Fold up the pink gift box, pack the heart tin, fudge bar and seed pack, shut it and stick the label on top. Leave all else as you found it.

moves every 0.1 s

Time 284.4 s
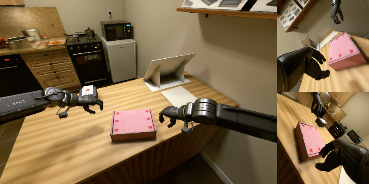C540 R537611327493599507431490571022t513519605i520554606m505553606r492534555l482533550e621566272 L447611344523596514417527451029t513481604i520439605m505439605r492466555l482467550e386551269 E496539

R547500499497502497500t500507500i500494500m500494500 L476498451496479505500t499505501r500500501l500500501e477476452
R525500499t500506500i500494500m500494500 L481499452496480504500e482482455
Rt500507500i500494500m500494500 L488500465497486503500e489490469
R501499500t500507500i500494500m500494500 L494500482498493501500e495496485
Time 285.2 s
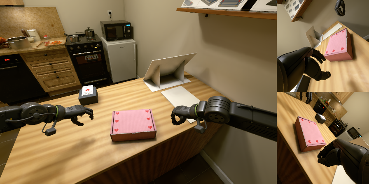C540 R546611327495600505431493572000t513534605i520542605m505542606r492534555l482533550e625563264 L440610329515598514429521433035t513484605i520437605m505436605r492466556l482467550e378544251 E496539

Rt500503499i499499500m500498500
Rt501509497i499496499m499496498r500500499l500500499
Rt501512495i498494498m499494497r500500497l500500498
Rt500506498i499497499m500497498l501500498
Rt500503499i499498499m500499499l501500498
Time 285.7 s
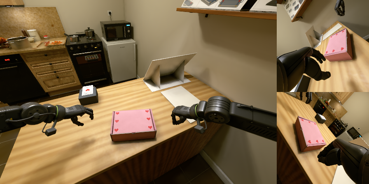C540 R546611327495600505432493573000t513536604i520542605m505541605r492534553l483533548e625563264 L441610329515598514429521433035t513484605i520437605m505436605r492466556l482467550e378544252 E496539

Rr500501498l500500498
Rm500498499
Rt501504499l500501499
B499501499
B497505498
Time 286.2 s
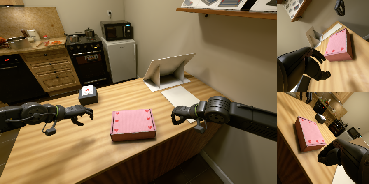C540 R546611327495600505432493573000t513535605i520542605m505542605r492535551l482534546e625563264 L440610329515598514429521433035t513484605i520437605m505436605r492466556l482467550e378544252 E496539

B495510496
B492516494
B488522492
B485528490
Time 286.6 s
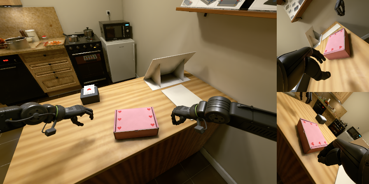C540 R546611327495600505431493572000t513535605i520542605m505542605r492535551l482534546e626563265 L440610329515598514429521433035t513484605i520437605m505436605r492466556l482467550e378544251 E496539

B483532488
B480537486
B478542484
B476547483
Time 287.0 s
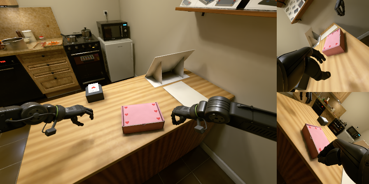C540 R546611327495600505432493572000t513535605i520542605m505542605r492535551l482534546e627563266 L440610329515598514429521433035t513484605i520437605m505436605r492466556l482467550e379544252 E496539

B474550481
B472554480
B470557479
B469560478
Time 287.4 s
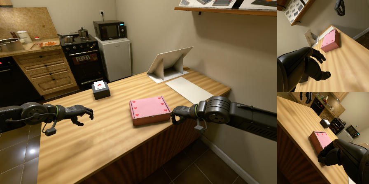C540 R546611327495600505431493572000t513535605i520542605m505542605r492535551l482534546e628563267 L440610329515598514429521433035t513484605i520437605m505436605r492466556l482467550e380544253 E496539

B468562476
B467564476
B466566476
B466567475
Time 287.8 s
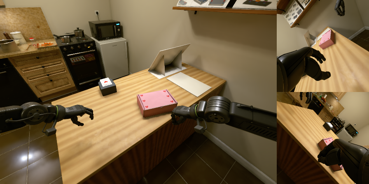C540 R546611327495600505432493572000t513535605i520542605m505542605r492535551l482534546e628563268 L440610329515598514429521433035t513484605i520437605m505436605r492466556l482467550e381544253 E496539

B466567475
B466567475
B466566475
B466565475
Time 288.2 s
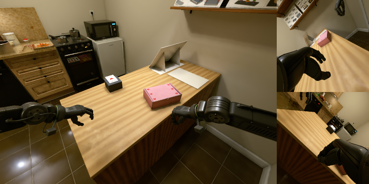C539 R546611327495600505432493572000t513535605i520542605m505542605r492535551l482534546e628563268 L441610329515598514429521433035t513484605i520437605m505436605r492466556l482467550e381544253 E496539

B467564476
B468562477
B469559478
B471556479
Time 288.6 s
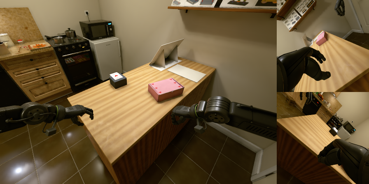C539 R546610327495600505432493572000t513535605i520542605m505542605r492535551l482534546e628563267 L441610329515598514429521433035t513484605i520437605m505436605r492466556l482467550e381544253 E496539

B473553480
B475549482
B476545484
B479540485
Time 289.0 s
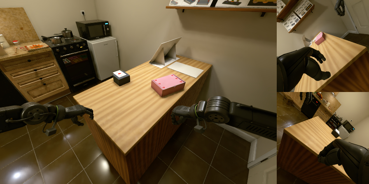C539 R546611327495600505431493573000t513535605i520542605m505542605r492535551l482534546e627563267 L441610329515598514429521433035t513484605i520437605m505436605r492466556l482467550e380544253 E496539

B481536486
B484531488
B486525491
B489520493
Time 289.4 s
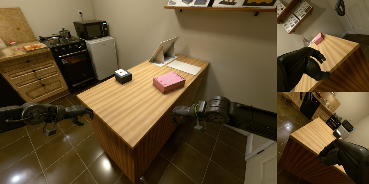C539 R547610327495600505431493573000t513535605i520542605m505542605r492535551l482534546e627563266 L441610330516598514429521433035t513484605i520437605m505436605r492466556l482467550e380544253 E496539

B492515494
B496509496
hold
B501502499
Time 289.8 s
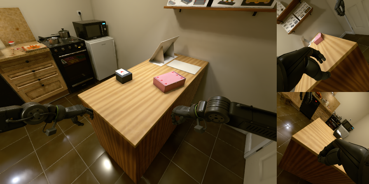C539 R547610327495600505432493573000t513535605i520542605m505542605r492535551l482534546e626563265 L441610330515598514429521433035t513484605i520437605m505436605r492466556l482467550e379544252 E496539

B502506498
B504511496
B506515494
B508519493
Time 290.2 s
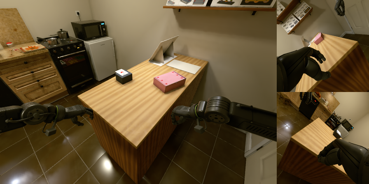C539 R546611327495600505431493572000t513535605i520542605m505542605r492535551l482534546e626563265 L440610329515598514429521433035t513484605i520437605m505436605r492466556l482467550e378544252 E496539

B510523491
B512527489
B513531488
B515535486
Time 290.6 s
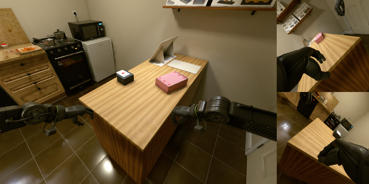C540 R546611327495600505431493572000t513535605i520542605m505542605r492535551l482534546e626563264 L440610329515598514429521433035t513484605i520437605m505436605r492466556l482467550e379544251 E496539

B517539485
B518543483
B519546482
B521549481
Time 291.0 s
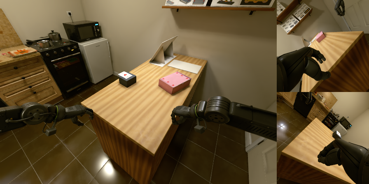C539 R546611327495600505432493572000t513535605i520542605m505542605r492535551l482534546e627563264 L440610329515598514429521433035t513484605i520437605m505436605r492466556l482467550e380544250 E496539

B522551480
B524554479
B525557477
B526560476
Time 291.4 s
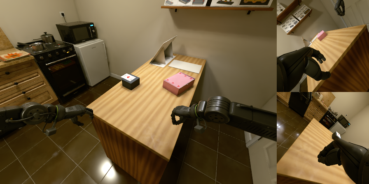C539 R546611327495600505432493572000t513535605i520542605m505542605r492535551l482534546e628563265 L440610329515598514429521433035t513484605i520437605m505436605r492466556l482467550e381544250 E496539

B527562476
B528564475
B529566474
B529567473
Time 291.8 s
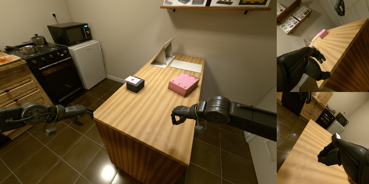C539 R546611327495600505432493572000t513535605i520542605m505542605r492535551l482534546e628563265 L440610329515598514429521433035t513484605i520437605m505436605r492466556l482467550e381544250 E496539

B530568473
B530569473
B531571473
B531571472
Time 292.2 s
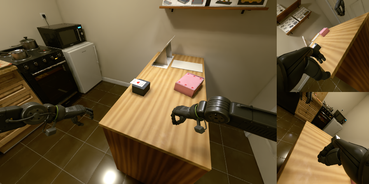C539 R546611327495600505432493572000t513535605i520542605m505542605r492535551l482534546e629563265 L440610329515598514429521433035t513484605i520437605m505436605r492466556l482467550e381544250 E496539

B531571472
B531571472
B531571472
B531570472
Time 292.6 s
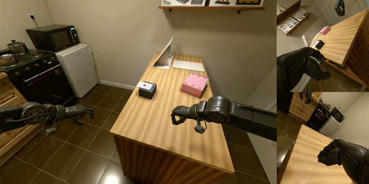C539 R546611327495600505432493572000t513535605i520542605m505542605r492535551l482534546e629563264 L441610329515598514429521433035t513484605i520437605m505436605r492466556l482467550e382544249 E496539

B531569473
B530568473
B529567474
B529566474
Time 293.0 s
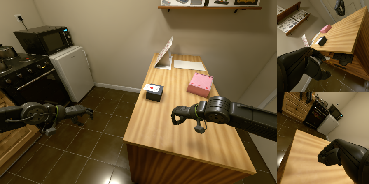C540 R546611327495600505432493572000t513535605i520542605m505542605r492535551l482534546e629563264 L441610329515598514429521433035t513484605i520437605m505436605r492466556l482467550e381544250 E496539

B528564475
B527562475
B526560477
B525557478
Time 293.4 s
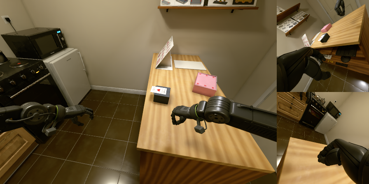C540 R546610327495600505432493573000t513535605i520542605m505542605r492535551l482534546e628563264 L441610329515598514429521433035t513484605i520437605m505436605r492466556l482467550e381544250 E496539

B524554479
B522552479
B521549480
B520545482
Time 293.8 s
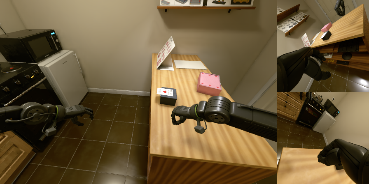C539 R546610327495600505431493573000t513535605i520542605m505542605r492535551l482534546e628563264 L441610329515598514429521433035t513484605i520437605m505436605r492466556l482467550e381544250 E496539

B518542484
B516539485
B515535486
B513531488
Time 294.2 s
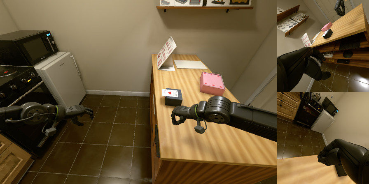C540 R546610327495600505431493573000t513535605i520542605m505542605r492535551l482534546e627563264 L441610329515598514429521433035t513484605i520437605m505436605r492466556l482467550e380544251 E496539

B511527490
B510523491
B508519492
B506515494
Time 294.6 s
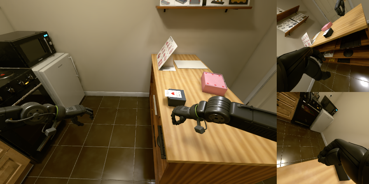C540 R546611327495600505432493573000t513535605i520542605m505542605r492535551l482534546e627563264 L441610329515598514429521433035t513484605i520437605m505436605r492466556l482467550e379544251 E496539

B504510496
B503506498
hold
hold
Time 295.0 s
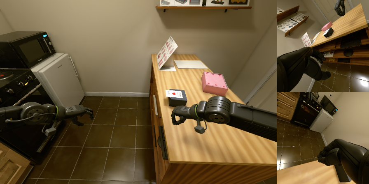C540 R546610327495600505432493573000t513535605i520542605m505542605r492535551l482534546e626563264 L441610329515598514429521433035t513484605i520437605m505436605r492466556l482467550e378544252 E496539

hold
hold
hold
hold
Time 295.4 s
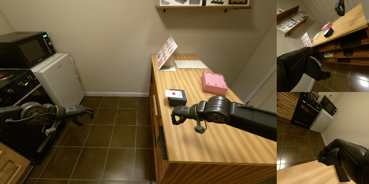C540 R546611327495600505431493572000t513535605i520542605m505542605r492535551l482534546e625563264 L441610329515598514429521433035t513484605i520437605m505436605r492466556l482467550e378544252 E496539

hold
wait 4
R502500509504506502500t500503498i500498499m500499499
R503501520508512505500t500496500i501506501m500506500r500500501l500500501
R504502528510516507500t500485501i501514502m501517501r500499502
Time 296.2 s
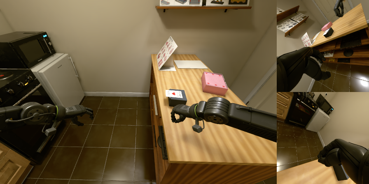C539 R547611332492599511438487577000t513533604i520545606m506545605r492534552l482534547e625564264 L441610329515598514429521433035t513484605i520437605m505436605r492466556l482467550e378544252 E496539

R504502529511516507500t500479501i501523501m501521501r500498503l500500501
R504502530511517507500t500482500i500517499m500517500r500499503l500500501
R504502529512517507500t500490499i499510498m499509499l500500501
R504502529512517507500l500500501
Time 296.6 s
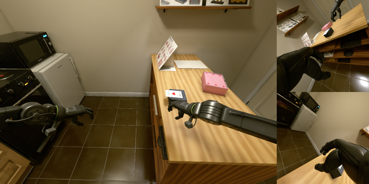C540 R548612343488596526456472585037t513514605i520564605m506565605r492533555l482534548e624567266 L441610329515598514429521433035t513484605i520437605m505436605r492466556l482467550e378544252 E496539

R504501529513517505500l500500501
R503502530513517504500l500500501
R503502530514517504500
R503502530514517503500l500499501
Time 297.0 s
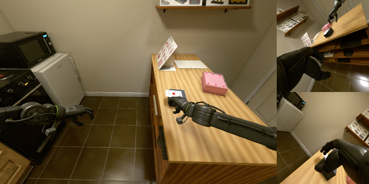C540 R549612354489590542476457587039t513513604i520565605m505565605r492533555l482533549e621574270 L441610329515598514429521433035t513484605i520437605m505436605r492466556l482467550e378544252 E496539

R503502529514517503500
R503502530514518503500e481523517
R503502530514518502500
R502502530514518501500
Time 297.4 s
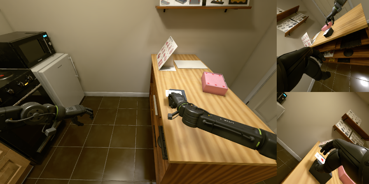C540 R550613365497582557495443582039t513513604i520565605m505565605r492533555l482533550e615582275 L441610329515598514429521433035t513484605i520437605m505436605r492466556l482467550e378544252 E496539

R502502530514517499500
R502503530514517499500
R502503530514517498500
R502503530514518498500
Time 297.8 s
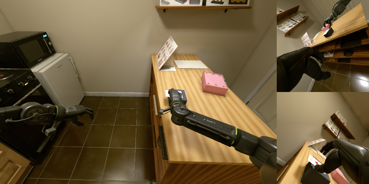C540 R551614377511572569510430571039t513513604i520565605m505565605r492533555l482533550e605590281 L441610329515598514429521433035t513484605i520437605m505436605r492466556l482467550e378544252 E496539

R502502528513517498500
R501501519509512499500
hold
hold
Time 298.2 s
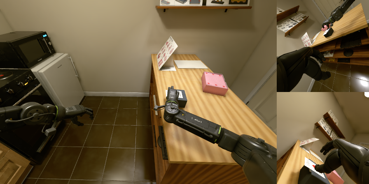C540 R552614383521565573517424563039t513513604i520565605m505565605r492533555l482533550e596596285 L441610329515598514429521433035t513484605i520437605m505436605r492466556l482467550e378544251 E496539

hold
R501499499501500500500
hold
hold
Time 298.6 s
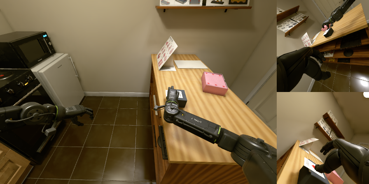C540 R552614383521564574517423562039t513513604i520565605m505565605r492533555l482533550e596596286 L441610329515598514429521433035t513484605i520437605m505436605r492466556l482467550e378544251 E496539

R497520501e492505502
R495538503500501500500e483512503
R496544509
R500536515
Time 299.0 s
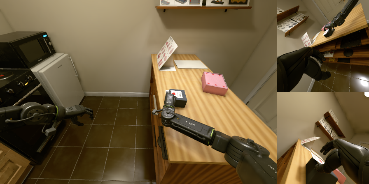C540 R551626386522564574518423562039t513513604i520565605m505565605r492533555l482533550e591599286 L441610329515598514429521433035t513484605i520437605m505436605r492466556l482467550e378544252 E496539

R504521518
R506509518
R507500518
R507498518
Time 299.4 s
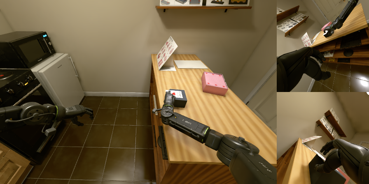C540 R552630392522564573518423562039t513513604i520565605m505565605r492533555l482533550e586600288 L441610329515598514429521433035t513484605i520437605m505436605r492466556l482467550e378544251 E496539

R506498518
R506499517
R504499511
hold
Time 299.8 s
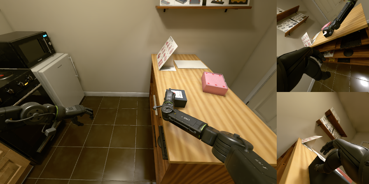C540 R554630398522564573518423562039t513513604i520565605m505565605r492533555l482533550e583599291 L441610329515598514429521433035t513484605i520437605m505436605r492466556l482467550e378544251 E496539

hold
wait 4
R501499500
hold
hold
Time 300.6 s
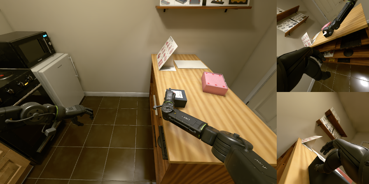C540 R554630398522564573518423562039t513513604i520565605m505565605r492533555l482533550e583599291 L441610329515598514429521433035t513484605i520437605m505436605r492466556l482467550e378544251 E496539

hold
Rt500503500i500498500m500498500
Rt500505500i500496500m500495500
Rt500505500i500496500
Rt500504500i500496500m500495500
Rt500504500i500496500m500495500
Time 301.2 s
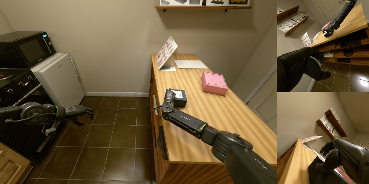C540 R554630398522564573518423562029t513518604i520561605m505560605r492533555l482533550e583599291 L441610329515598514429521433035t513484605i520437605m505436605r492466556l482467550e378544251 E496539

Rt500504500i500496500m500495500
Rt500504500i500496500m500495500
Rt500504500i500496500m500495500
Rt500504500i500496500m500495500
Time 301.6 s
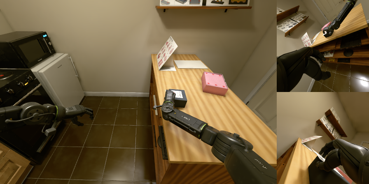C540 R554630398522564573518423562019t513522604i520556605m505554605r492533555l482533550e583599291 L441610329515598514429521433035t513484605i520437605m505436605r492466556l482467550e378544251 E496539

Rt500504500i500496500m500495500
Rt500504500i500496500m500495500
Rt500504500i500496500m500495500
Rt500504500i500496500m500495500
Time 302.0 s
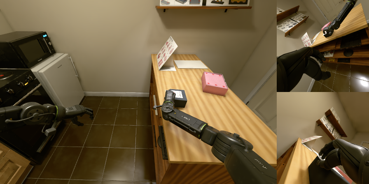C540 R554630398522564573518423562009t513527605i520551605m505548605r492533555l482533550e583599291 L441610329515598514429521433035t513484605i520437605m505436605r492466556l482467550e378544251 E496539

Rt500505500i500496500m500500499
Rt499505500i500496500m500500499
Rt499505500i500495500
Rt500505500i500499500
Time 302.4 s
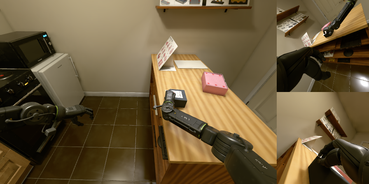C540 R554630398522564573518423562002t512532605i520547606m505548605r492533555l482533550e583599291 L441610329515598514429521433035t513484605i520437605m505436605r492466556l482467550e378544251 E496539

Rt501506498i499497499m500497499
Rt503520491i497489495m499490495r500501499l500501499
Rt505530481i496482491m499483490r500500497l501500498
Rt505531479i495479489m498481489l501500498
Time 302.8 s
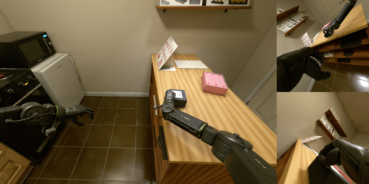C540 R554629399522564574518423562000t513539603i519546605m505547605r492534554l482533549e583599291 L441610329515598514429521433035t513484605i520437605m505436605r492466556l482467550e378544251 E496539

Rm499481488r500500498l501500498
Rt505528481i496479489r500500498l500500498
Rm498480488r500500498l500500498
Rr500500498l500500498
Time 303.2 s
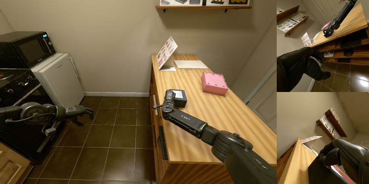C540 R554629399522564574518423562000t513540602i520546605m505547605r492533550l482533546e583599291 L441610329515598514429521433035t513484605i520437605m505436605r492466556l482467550e378544251 E496539

hold
Rt505527482r499500498l500501498
R501497497
R501494497
R501490497r500501499l500501499
R500487497
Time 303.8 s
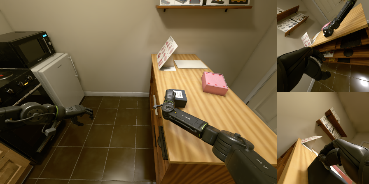C540 R554628398522564573518424562000t513539602i519545605m505547605r491534548l482534544e583598291 L441610329515598514429521433035t513484605i520437605m505436605r492466556l482467550e378544251 E496539

R500482496e506492503
R499478496
R500476497r500501499
R500474496
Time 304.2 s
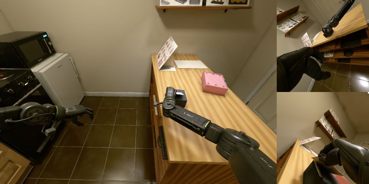C540 R554621398522564574518423562000t513539602i519545605m505546604r492534548l482535543e586596292 L441610329515598514429521433035t513484605i520437605m505436605r492466556l482467550e378544252 E496539

R498466490
R497460484
R497468486
hold
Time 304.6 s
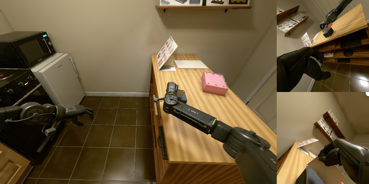C540 R553609394522564573518423562000t513539602i519545605m505546604r492535547l482535543e591593291 L441610329515598514429521433035t513484605i520437605m505436605r492466556l482467550e378544251 E496539

hold
hold
Rt504527482r500501500
R501498497500499500500
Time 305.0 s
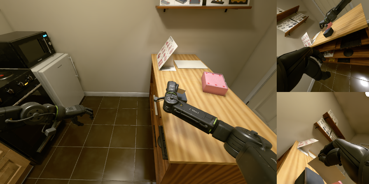C540 R553608393522564573518423562000t513539602i519545605m505546604r492535547l482535543e592592291 L441610329515598514429521433035t513484605i520437605m505436605r492466556l482467550e378544251 E496539

R499491486499493500500e516492494
R497485475499486499500e531487485
R495482467498480499500e539483479
R495484464498478499500e539483476
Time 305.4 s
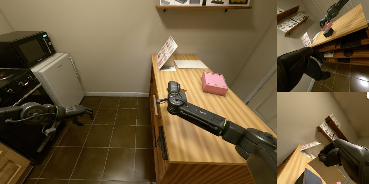C540 R552605387512565575509424565000t513539602i519545605m505545604r492536547l482535543e600589287 L441610329515598514429521433035t513484605i520437605m505436605r492466556l482467550e378544251 E496539

R495489463497478499500e536483475
R495494464497478499500t503527483e533483474
R494498464497477499500e530483474
R494499464498477500500e527483474
